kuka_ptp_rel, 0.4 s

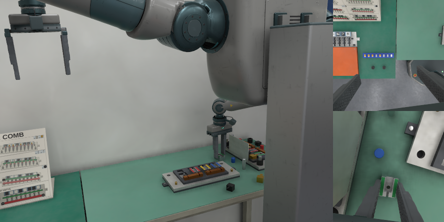R joints 40 39 -70 90 -128 77 48, 542 -254 25, 0 0 -100, -1 100 0, 36. L joints 9 108 1 117 110 -91 26, 401 529 534, 0 0 -100, 0 -100 0, 128. Torso joints 928. Base. Camera -500 593 608, 86 -45 -25, -48 -88 -5

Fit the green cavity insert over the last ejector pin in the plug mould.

R: PTP_REL {A1 1.38, A2 0.53, A3 -0.67, A4 2.71, A5 0.72, A6 1.97, A7 -2.35}
R: GRIP(25.5)
L: PTP_REL {A1 0.21, A2 -0.07, A3 -0.15, A4 0.03, A5 -0.04, A6 -0.06, A7 -0.01}
